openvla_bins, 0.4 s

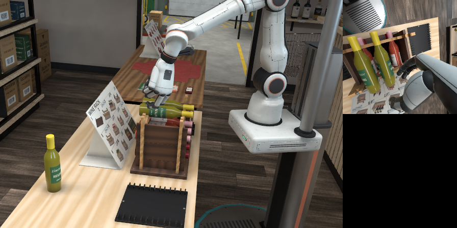R -92 -93 1572, -57 29 77, 11 95 -28, 75, tips 22 18 176, 34 115 178, 9 115 178, -14 57 94, -31 56 85. Base. Camera 897, 6 -91 -41

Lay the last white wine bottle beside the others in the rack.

77 113 125 193 74 111 141 128 128 128 128 128 128 128 128 128 128 128 128 128 128 128 128 128 128
